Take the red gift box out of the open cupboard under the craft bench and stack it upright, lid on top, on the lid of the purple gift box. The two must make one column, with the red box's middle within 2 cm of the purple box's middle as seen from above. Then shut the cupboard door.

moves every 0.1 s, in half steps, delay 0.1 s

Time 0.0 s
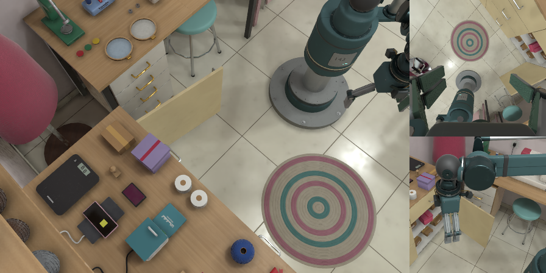C569 R639765382500600500400500498164e680669537

hold
R490510501498502500500
R474528499496504499500
R456548498494508499500
R442562499490512501500
R432570499488514502500
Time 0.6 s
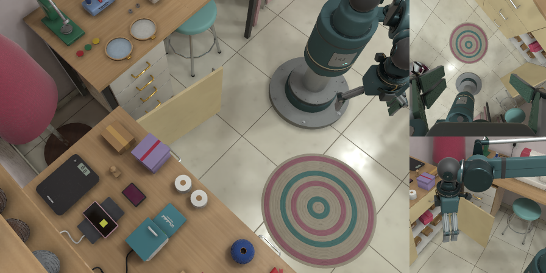C569 R632773382501600496400501503164e679669537

R430574499488514502500
R428574497490512503500
R430574497489512505500
R428576497489514505500
R428574499487514504500
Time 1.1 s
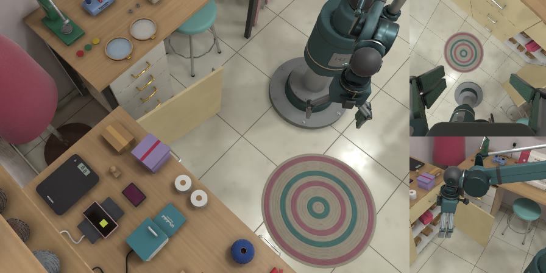C569 R611796382499599485401501517164e675670531

R428574497487514504500
R430574499489514507500
R430574499489514507500
R430574499489514507500
R428574499489514507500
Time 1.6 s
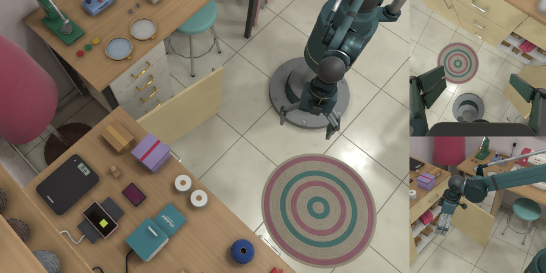C569 R593815381494597475404501528164e670671524

R428574497491514507500
R430574497491514507500
R430574497491514507500
R428574499491514507500
R428574499491514507500
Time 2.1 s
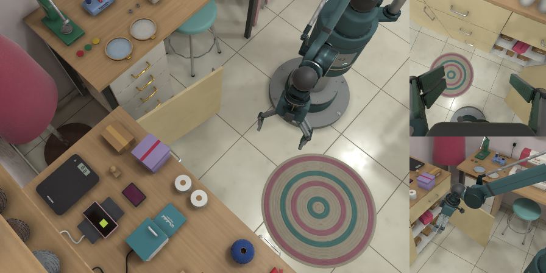C569 R573836381486593466408501540164e659675512

R430574497491514507500
R430574497491514507500
R428574497491514507500
R428576497493514507500
R430574497493514507500
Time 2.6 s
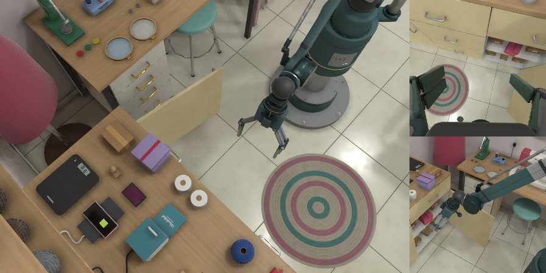C569 R553857380477588459414501551164e643683498

R428574497493516507495
R430574499493514507500
R430576497493514507472
R428572497493514509500
R430574495493514509500
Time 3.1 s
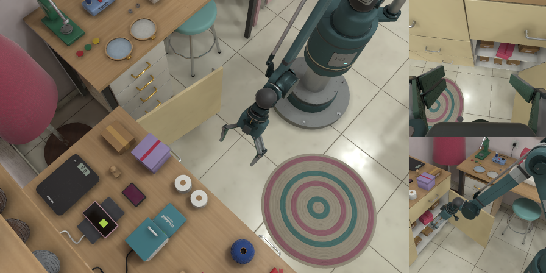C569 R534878379466583455421501562164e625695484

R430574497495514507500
R428574497495514507500
R428572495495512507500
R430574495495512507500
R430574495495514507500
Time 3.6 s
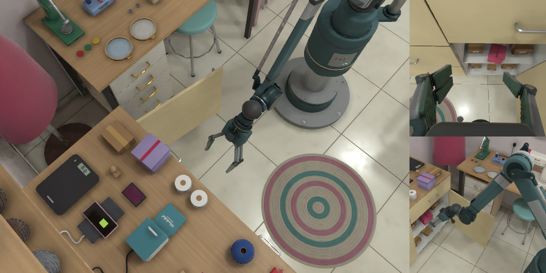C569 R514898378455577454429500571136e607714471

R428574493495514507500
R429572491495512507500
R431570491495512507500
R433568491495512507500
R433568489495510507500
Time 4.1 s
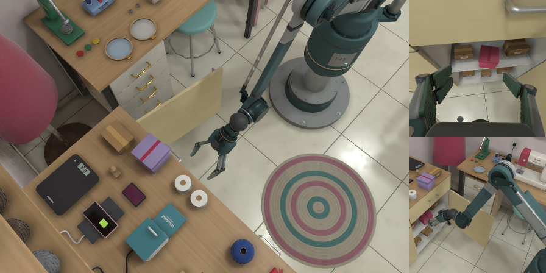C569 R494918376444570455438501578136e592736461

R435566488497510508500
R437562486497508506500
R449550487498506504500
R463536491499506504500
R479520493
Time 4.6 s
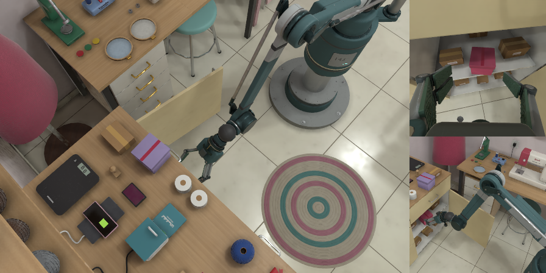C569 R478935373438565457444501583136e581757456

hold
R500500500500500500500
hold
hold
R492508497498502502500
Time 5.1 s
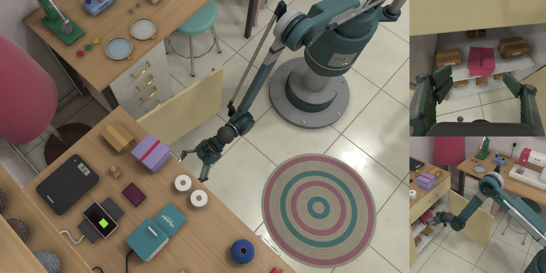C569 R476937372437565458445500583136e580761455

R479524493497502506500
R467538490495502507500
R463542487495504507500
R462544485495504507500
R460542483495502507500
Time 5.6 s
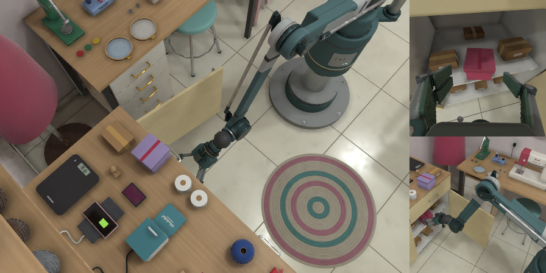C569 R469945369432560458447500585136e577771453

R458542483497502506500
R458538479498502504500
R462532479498502504500
R468524484
R473520487
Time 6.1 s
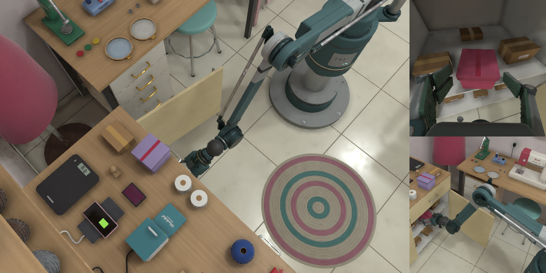C569 R457956363429556457448500586136e573790450

R475516487
R478514485
R479514487
R487510492
R494504497
